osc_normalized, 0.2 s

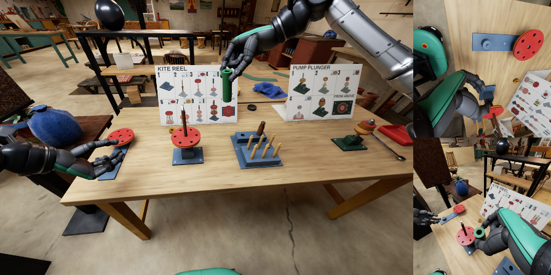R 560 -102 1119, -31 51 -80, 86 50 -1, 11, tips 14 28 124, 15 63 125, 6 45 63, -10 43 56, -22 42 51. L 478 239 932, 67 -73 -13, 9 -10 99, 32, tips 15 -24 124, 24 -70 126, 6 -71 125, -10 -40 66, -22 -39 59. Base. Head -5 32. Camera 169 -8 1248, 73 -7 -68, -9 -100 2

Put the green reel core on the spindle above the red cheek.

[-0.069, 0.068, 0.083, 0.115, 0.061, -0.003, 1.00, 0.000, 0.000, 0.000, 0.000, 0.000, 0.000, 0.000, 0.000, 0.000, 0.000, 0.000, 0.000, 0.000, 0.000, 0.000, 0.000, 0.000, 0.000, 0.000, 0.000, 0.000, 0.34, 0.000, 0.000, 0.000, 0.000, 0.000, 0.000, 0.000, 0.000, 0.000, 0.000, 0.000, 0.000, 0.000, 0.000, 0.000, 0.000, 0.000, 0.000, 0.000, 0.000]
